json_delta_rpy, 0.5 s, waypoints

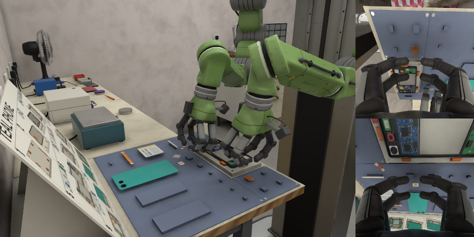R 436 -18 39, 24 -7 -97, -1 100 -7, 18, tips 19 -17 130, 18 17 131, -18 17 131, -18 -17 130. L 374 128 50, 0 -21 -98, 100 1 0, 20, tips 18 18 130, 18 -18 130, -18 -18 130, -18 19 130. Base. Camera 788 562 359, -45 -84 -32, -88 48 -4

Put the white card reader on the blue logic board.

{"right": {"position": {"x": 54.8, "y": 0.6, "z": -5.6}, "rotation": {"roll": 3.7, "pitch": -4.0, "yaw": 0.5}, "grip": 0.15, "thumb": {"thumb_x": 0.0, "thumb_y": 0.2, "thumb_z": -0.4}, "index": {"index_x": 0.0, "index_y": -0.2, "index_z": 0.0}, "middle": {"middle_x": 0.0, "middle_y": -0.1, "middle_z": 0.0}, "ring": {"ring_x": 0.0, "ring_y": 0.0, "ring_z": -0.1}}, "left": {"position": {"x": 0.8, "y": -1.6, "z": -14.8}, "rotation": {"roll": -0.2, "pitch": -0.2, "yaw": 0.1}, "thumb": {"thumb_x": 0.0, "thumb_y": 0.1, "thumb_z": 0.0}, "index": {"index_x": 0.0, "index_y": -0.1, "index_z": -0.1}, "middle": {"middle_x": 0.0, "middle_y": -0.1, "middle_z": -0.1}, "ring": {"ring_x": 0.0, "ring_y": 0.1, "ring_z": -0.1}}}
